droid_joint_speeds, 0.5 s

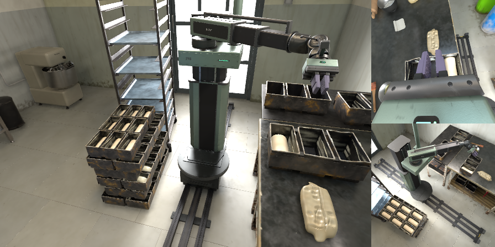R joints -53 119 119 -52 -59 -112, 590 510 1180, 85 1 -52, 1 -100 0, 14. Torso joints 805. Camera 1349 276 1484, -80 -25 -54, -28 96 -3

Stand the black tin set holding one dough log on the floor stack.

[0.00, 0.000, 0.000, 0.01, 0.00, 0.00, 0.85, -0.076]
